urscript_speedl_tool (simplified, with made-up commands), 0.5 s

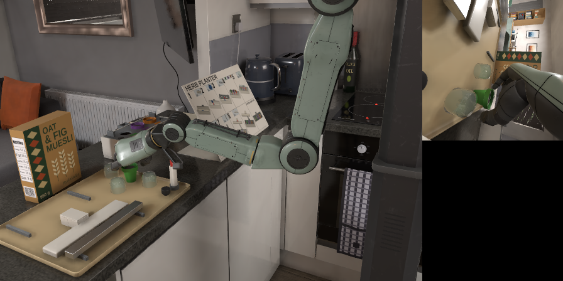R -282 540 1182, -27 64 72, -94 0 -35, 46, tips 20 12 149, 19 101 150, 8 53 90, -13 48 80. Base. Camera 603, -1 37 93, 100 4 0

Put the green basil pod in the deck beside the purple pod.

speedl(in_tool([0.004, -0.001, 0.005, 0.00, 0.00, 0.00]), a=5)
rq_move(162)
set_thumb([0.001, 0.008, 0.000])
set_index([0.000, -0.008, 0.000])
set_middle([0.000, 0.000, 0.000])
set_ring([0.000, 0.000, 0.000])
set_base([0.000, 0.000, 0.000])
